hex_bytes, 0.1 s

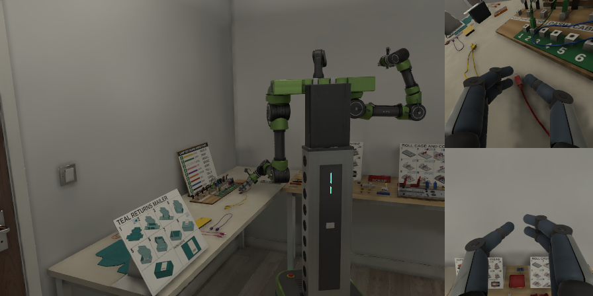R 1072 -101 2354, 44 13 89, 90 -8 -43, 15, tips 0 -16 145, 12 16 147, -12 15 147. L 104 689 2337, -70 47 -54, -35 43 83, 18, tips 0 18 146, 12 -18 146, -12 -17 147. Base. Camera 1500, -1 17 99, 100 4 0

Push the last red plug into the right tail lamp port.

800800800800800800E188008008008008008008008008007E780A816800800800DBA800800800800800800800800800800800800
